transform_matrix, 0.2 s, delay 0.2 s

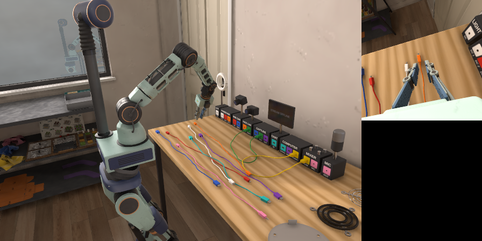R 549 298 73, 1 50 -86, 100 -2 0, 23. Base. Camera -215 -1141 685, 37 85 -36, 90 -42 -6
matrix: 0.018 1.000 0.005 0.549 0.865 -0.018 0.502 0.298 0.502 -0.005 -0.865 0.073; gripper: 0.023
base: 0.000 0.000 0.000

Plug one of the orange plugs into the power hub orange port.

matrix: -0.043 0.999 -0.026 0.544 0.859 0.051 0.510 0.329 0.511 -0.001 -0.860 0.057
